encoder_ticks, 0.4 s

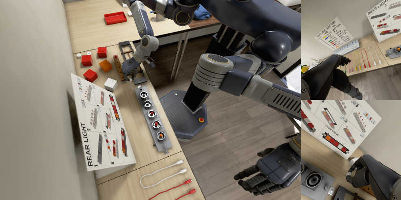R joints 50 98 -109 123 47 -74 102, 436 -194 101, 0 0 -100, 96 -29 0, 1, tips 15 36 124, 16 60 125, 7 44 66, -10 40 58, -21 40 53. L joints -5 110 74 101 -75 -106 -92, 402 437 299, 0 0 -100, -100 0 0, 96, tips 15 12 123, 21 -106 124, 4 -106 125, -13 -107 122, -28 -104 102. Torso joints 542. Base. Camera 693 272 792, -33 -36 -87, -79 61 4
2620,3161,813,3453,2588,1204,3208,1,15,36,124,16,60,125,7,44,66,-10,40,58,-21,40,53,1991,3295,2887,3201,1195,847,996,96,15,12,123,21,-106,124,4,-106,125,-13,-107,122,-28,-104,102,542,0,0,2048

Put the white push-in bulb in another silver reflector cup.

2357,3113,843,3377,2624,1056,3331,0,16,50,120,17,46,120,7,44,64,-10,41,57,-21,41,52,1992,3294,2888,3203,1195,846,994,96,15,12,123,21,-106,124,4,-106,125,-13,-107,122,-28,-104,102,542,0,0,2048
